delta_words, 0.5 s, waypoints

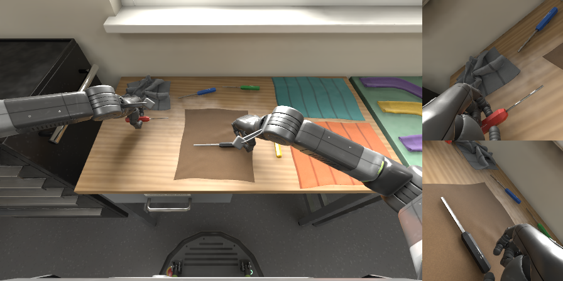R 103 526 349, 0 100 0, -44 0 90, 16, tips 17 24 107, 17 69 108, 6 43 74, -10 40 66, -21 40 59. L -252 523 434, 0 100 0, 5 0 -100, 6, tips 18 -32 106, 18 -60 107, 6 -45 63, -10 -43 56, -22 -42 51. Base. Head 0 52. Camera 1335, 0 83 56, 100 0 0

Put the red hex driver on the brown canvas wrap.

R right 75 away 3 tipnear 1 ccw 35t500500500i500500500m500500500r500500500l500500500 L right 146 up 4 near 71 cw 3 close 6t501494497i501506497m500500500r500500500l500500500 B500500500 E499500
